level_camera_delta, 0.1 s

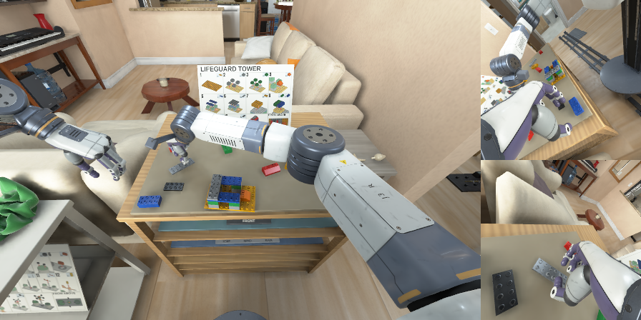R -220 465 471, 0 100 -2, -68 2 73, 13, tips 18 27 106, 18 66 108, 6 44 74, -10 41 66, -22 39 59. L -352 358 307, 0 100 0, -100 0 0, 43, tips 15 -18 124, 24 -76 126, 7 -76 125, -10 -40 66, -21 -40 59. Base. Head 0 45. Camera 522, 0 71 71, 100 0 0

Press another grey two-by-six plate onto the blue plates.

R496504505502503500501t500500500i500500500m500500500r500500500l500500500 L501500500500500500499t500501500i501499500m500500500r500500499l500500500 B500500500
